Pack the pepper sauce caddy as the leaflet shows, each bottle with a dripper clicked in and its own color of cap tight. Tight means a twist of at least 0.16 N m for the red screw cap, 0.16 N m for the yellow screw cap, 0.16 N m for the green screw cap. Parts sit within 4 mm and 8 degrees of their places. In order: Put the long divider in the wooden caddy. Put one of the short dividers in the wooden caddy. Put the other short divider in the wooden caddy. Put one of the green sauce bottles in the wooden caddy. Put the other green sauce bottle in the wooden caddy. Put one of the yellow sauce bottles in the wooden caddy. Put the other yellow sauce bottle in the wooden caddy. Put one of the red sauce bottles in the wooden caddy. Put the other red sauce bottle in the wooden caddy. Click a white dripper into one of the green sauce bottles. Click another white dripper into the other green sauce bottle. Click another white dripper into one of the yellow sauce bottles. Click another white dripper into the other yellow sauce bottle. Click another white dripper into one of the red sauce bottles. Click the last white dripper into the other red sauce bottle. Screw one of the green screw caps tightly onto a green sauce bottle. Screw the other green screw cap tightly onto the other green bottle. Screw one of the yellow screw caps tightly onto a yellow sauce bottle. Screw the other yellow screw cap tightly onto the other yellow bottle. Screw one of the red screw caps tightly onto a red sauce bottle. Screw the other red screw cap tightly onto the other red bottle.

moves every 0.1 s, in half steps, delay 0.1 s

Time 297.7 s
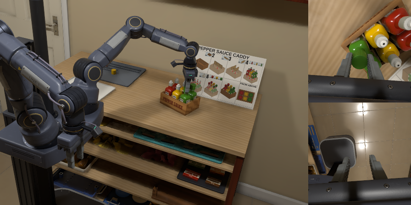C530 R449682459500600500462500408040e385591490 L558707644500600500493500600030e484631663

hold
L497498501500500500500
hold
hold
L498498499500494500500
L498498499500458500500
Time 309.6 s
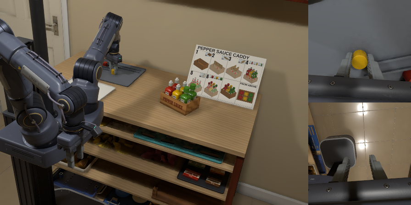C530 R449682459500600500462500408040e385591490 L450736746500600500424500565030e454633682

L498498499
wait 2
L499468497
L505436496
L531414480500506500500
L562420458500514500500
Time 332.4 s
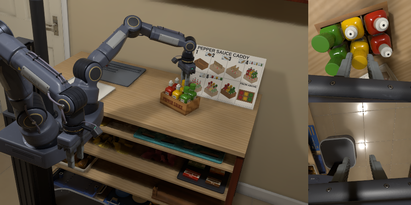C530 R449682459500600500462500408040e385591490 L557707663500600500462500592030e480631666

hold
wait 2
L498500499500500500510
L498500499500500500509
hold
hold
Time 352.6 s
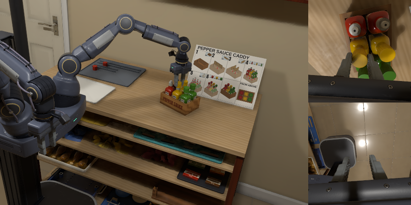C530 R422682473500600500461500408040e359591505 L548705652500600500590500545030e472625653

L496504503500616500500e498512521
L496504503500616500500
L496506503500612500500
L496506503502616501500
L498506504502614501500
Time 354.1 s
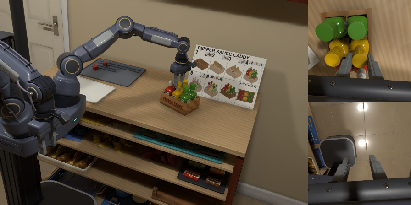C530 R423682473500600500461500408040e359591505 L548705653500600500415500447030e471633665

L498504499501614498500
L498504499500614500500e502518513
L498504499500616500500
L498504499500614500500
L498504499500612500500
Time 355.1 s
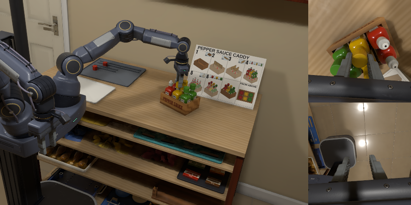C530 R423682473500600500461500408040e359591505 L548706653500600500486500599030e472639669

hold
hold
L497498501
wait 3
L497498501500500500510
L498498499500500500509
hold
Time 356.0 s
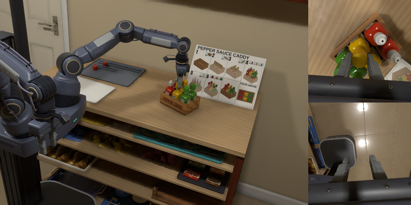C530 R423682473500600500461500408040e359591505 L548706653500600500498500600030e472639669

hold
L497498501500498500500
L497500501500464500500
L496502500500420500500
L496502500501394498500
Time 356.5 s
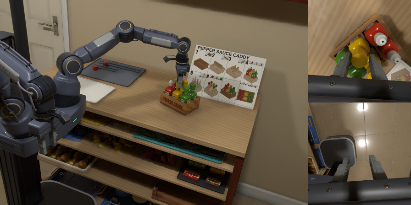C530 R423682473500600500461500408040e359591505 L548706653500600500489500599039e472639669

L497500501501386498500
L497496501500388500500e499492493
L496496500500386500500
L496498500500386500500
L496498498501384498500
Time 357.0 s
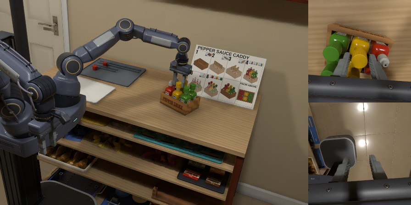C530 R423682473500600500461500408040e359591505 L548706653500600500412500547039e471636667

L498496499501386498500e500490491
L497496501500386500500
L496498500498386499500
L496498498498386499500
L496498498500386500500
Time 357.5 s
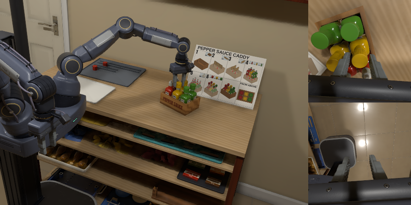C530 R423682473500600500461500408040e359591505 L548706653500600500414500449039e471632664

L498498499500388500500e502494488
L498498499500386500500
L496498500500386500500
L496496498501386498500
L496498498501386498500
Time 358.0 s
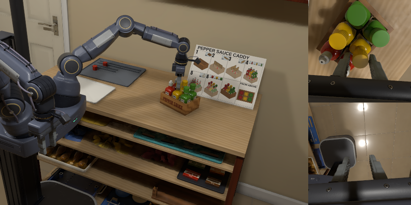C530 R423682473500600500461500408040e359591505 L548706653500600500498500400039e471630661

L498498499498386499500e503494490
L498498499498386499500
L498498499500388500500
L499498497500386500500
L500498500500386500500
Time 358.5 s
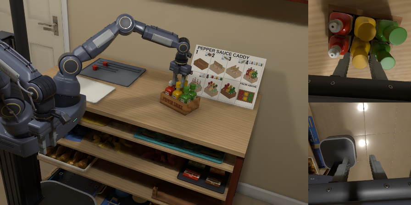C530 R423682473500600500461500408040e359591505 L548706653500600500584500446039e472627657

L500498500501386498500e502496488
L498498499501386498500
L497498501500386500500
L497498501498386499500
L498498499501388498461
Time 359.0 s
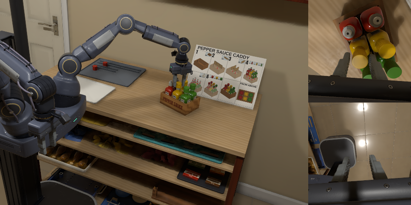C530 R423682473500600500461500408040e359591505 L548706653500600500590500543039e473625653

L497498501501388498500
L500498500500388500500e505500487
L499498502500424500500
L499498502500466500500
L497498501
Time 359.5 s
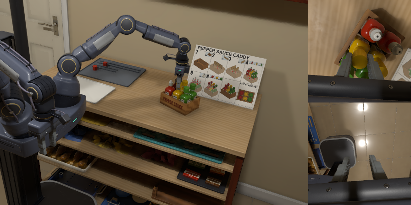C530 R423682473500600500461500408040e359591505 L548706653500600500520500598030e473624649

hold
L497498501500500500500
hold
L497498501500502500500
L496498500500536500500
L496498498500580500500
L498498499500608500500
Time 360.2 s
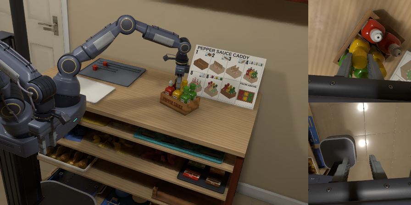C530 R423682473500600500461500408040e359591505 L548706653500600500525500597030e473624649

L498498499500614500500
L496498498500616500500
L496498498500614500500e498510521
L496498498499614502500
L496498500499614502500
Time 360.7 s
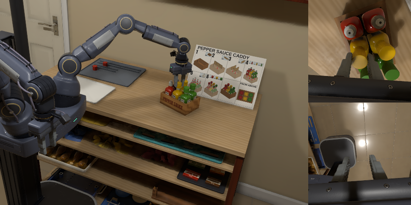C530 R423682473500600500461500408040e359591505 L548706653500600500595499532030e472625653

L494498499500612500500
L494498499500614500500
L494498499501616503500
L496498500501616503500e502516517
L496498500499614502500
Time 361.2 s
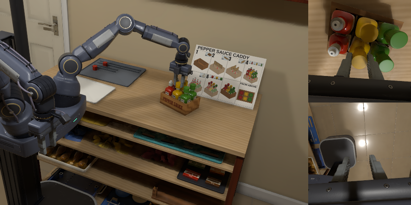C530 R423682473500600500461500408040e359591505 L548706653501600500577500437030e472627657

L496498500499612502500
L496498500500616500500
L496498498502616501500
L498498499502614501500e503518515
L497498501501614503500
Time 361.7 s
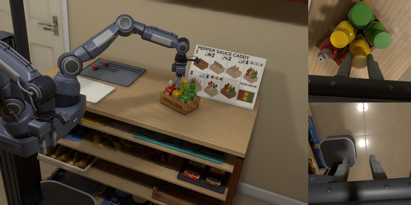C530 R423682473500600500461500408040e359591505 L548706653501600500487500401030e471629661

L497498501499614502500
L497498501500612500500
L497498501500616500500
L500498500500616500500
L500498500500614500500e502518513
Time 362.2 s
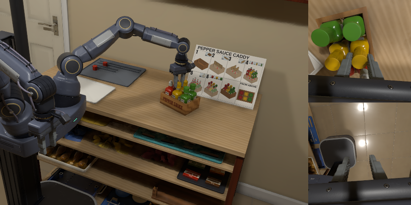C530 R423682473500600500461500408040e359591505 L548706653500600500409500460030e471633665

L500498500501612498500
L500498500501614498500
L500498500501616498500
L500498500501616498500e502516510
L500498500501616498500
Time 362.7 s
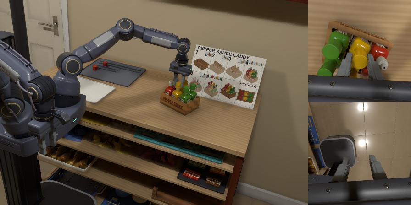C530 R423682473500600500461500408040e359591505 L548707653499600500417499556030e472636667

L500498500500614500500
L501498498498610499500
L499498497499578497500
L498498499499536497500
L498498499
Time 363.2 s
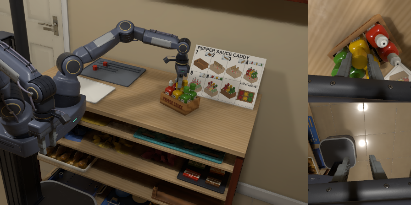C530 R423682473500600500461500408040e359591505 L548707653500600500495500600030e472639669

hold
L498498499500500500510
L498498499500500500509
hold
hold
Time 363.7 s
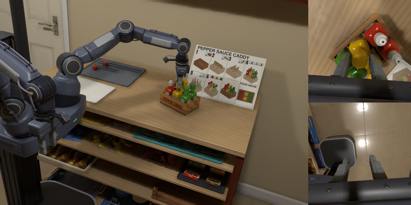C530 R423682473500600500461500408040e359591505 L548707653500600500499500600040e472639669

L497498501501496498500
L497498501501464498500e498502504
L497498501500420500500
L496498500500394500500
L497498501500388500500
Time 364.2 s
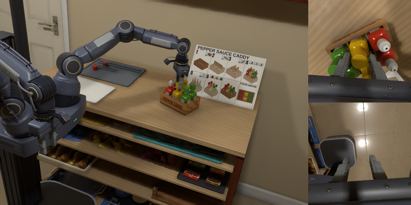C530 R423682473500600500461500408040e359591505 L548707653500600500463500593039e472639669

L497498501501384498500
L497496501501386498500
L496496498498388499500e499490493
L496498498498386499500
L496498500500384500500
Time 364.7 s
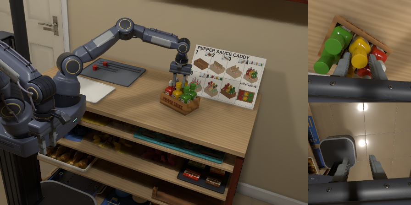C530 R423682473500600500461500408040e359591505 L548707653500600500402500517039e471635666

L496498500500386500500e500490491
L496498498500386500500
L496498498500386500500
L498498499500386500500
L497498501501388498500
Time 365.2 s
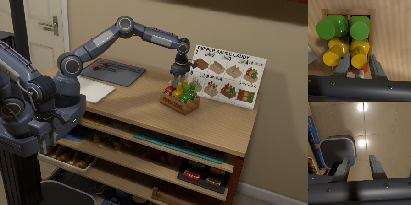C530 R423682473500600500461500408040e359591505 L548707653500600500434500425039e472632664

L498498499501386498500e500492491
L496496498500388500500
L496498498498386499500
L498498499498384499500
L498498499500386500500
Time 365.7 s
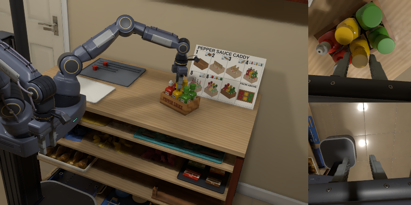C530 R423682473500600500461500408040e359591505 L548707653500600500529500404039e472629660

L498496499500388500500
L498498499501388498500e502494488
L498498499501386498500
L498498499500384500500
L498498499498384499500
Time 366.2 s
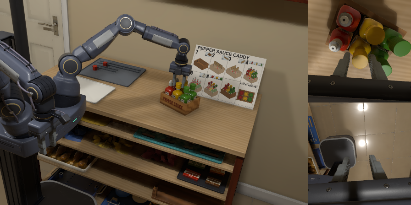C530 R423682473500600500461500408040e359591505 L548707653500600500597500474039e472627656

L498498499500386500500
L498498499500386500500
L499498502501386498500e502496488
L499498502501386498461
L497498501500384500500
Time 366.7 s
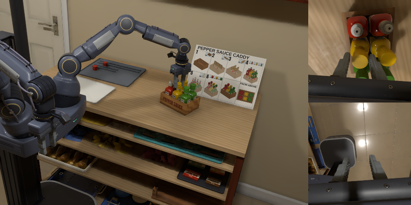C530 R423682473500600500461500408040e359591505 L548707653500600500572500569039e473625652

L498498499500390500500
L499498502501424498500
L500498500501466498500
hold
hold
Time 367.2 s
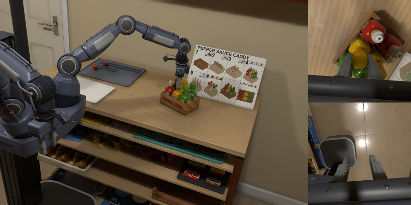C530 R423682473500600500461500408040e359591505 L548707653500600500516500599029e473624648

hold
hold
L497498501500544500500
L498498499500588500500
L496498500500612500500e497506523
L496498498500612500500
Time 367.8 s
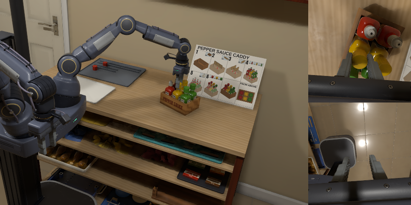C530 R423682473500600500461500408040e359591505 L548707653500600500552500585029e473624649

L496498500500614500500
L496498498500610500500
L496498498500612500500
L496498498500612500500
L496498500499612502500e498514521
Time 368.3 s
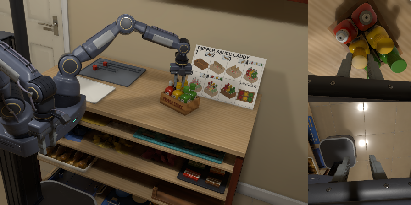C530 R423682473500600500461500408040e359591505 L548707653500600501600500502029e472626654

L496498500499614502500
L496498500499612502500
L494498499500610500500
L494498499500612500500
L496498500501614503500
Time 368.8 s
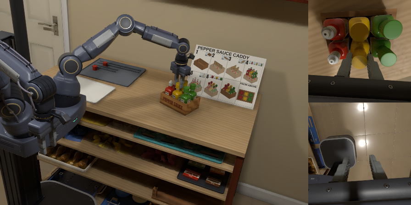C530 R423682473500600500461500408040e359591505 L548707653501600500555500417029e472628659

L496500500501612503500e503518515
L496498498499612502500
L496498500499612502500
L497498501502614501500
L497498501502610501500e502516514
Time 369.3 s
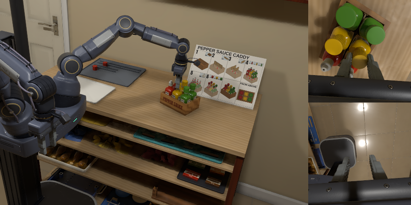C530 R423682473500600500461500408040e359591505 L548707653500600500459500409029e471631662

L497498501500610500500
L497498501500614500500
L498498499502612501500
L500498500502610501500
L500498500502612501500e502518510
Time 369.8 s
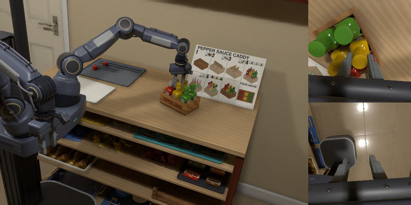C530 R423682473500600500461500408040e359591505 L548707653500600500401500485029e471634665

L499498502500612500500
L499498502501612498500
L500498500501610498500
L500498500501608498500
L500498500501594498500e500514509
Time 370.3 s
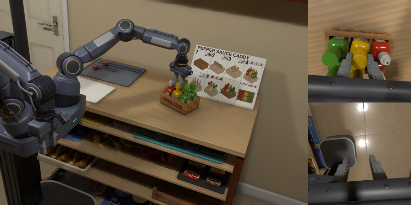C530 R423682473500600500461500408040e359591505 L548707653499600500434500575029e472637668

L500498500501580498500
L500498500501572498500
L501498498501566498500
L500498500499544497500
hold
